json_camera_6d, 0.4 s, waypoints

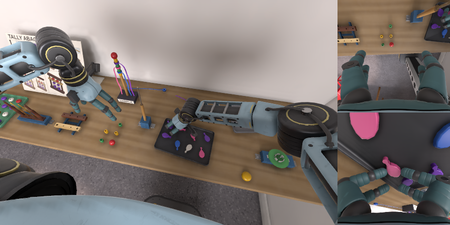R 42 66 735, -19 34 92, -79 50 -35, 22, tips 19 -19 108, 19 20 108, -19 16 108, -19 -16 108. L -240 -11 495, 0 57 82, 97 20 -14, 112, tips 19 66 131, 19 -66 131, -19 -66 131, -19 66 131. Base. Camera 644, 0 -57 -82
{"right": {"position": [0.042, 0.066, 0.735], "rotation": [0.581, 0.794, -0.180, -0.793, 0.501, -0.347], "gripper": 0.022, "thumb": [0.019, -0.019, 0.108], "index": [0.019, 0.020, 0.108], "middle": [-0.019, 0.016, 0.108], "ring": [-0.019, -0.016, 0.108]}, "left": {"position": [-0.240, -0.011, 0.495], "rotation": [0.245, -0.794, 0.557, 0.970, 0.200, -0.141], "gripper": 0.112, "thumb": [0.019, 0.066, 0.131], "index": [0.019, -0.066, 0.131], "middle": [-0.019, -0.066, 0.131], "ring": [-0.019, 0.066, 0.131]}, "base": [0.000, 0.000, 0.000]}

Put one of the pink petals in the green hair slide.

{"right": {"position": [0.068, 0.053, 0.699], "rotation": [0.600, 0.781, -0.172, -0.777, 0.518, -0.359], "gripper": 0.020, "thumb": [0.019, -0.018, 0.108], "index": [0.019, 0.018, 0.108], "middle": [-0.019, 0.016, 0.108], "ring": [-0.019, -0.016, 0.108]}, "left": {"position": [-0.240, -0.011, 0.496], "rotation": [0.245, -0.793, 0.557, 0.970, 0.200, -0.141], "gripper": 0.112, "thumb": [0.019, 0.066, 0.131], "index": [0.019, -0.066, 0.131], "middle": [-0.019, -0.066, 0.131], "ring": [-0.019, 0.066, 0.131]}, "base": [0.000, 0.000, 0.000]}
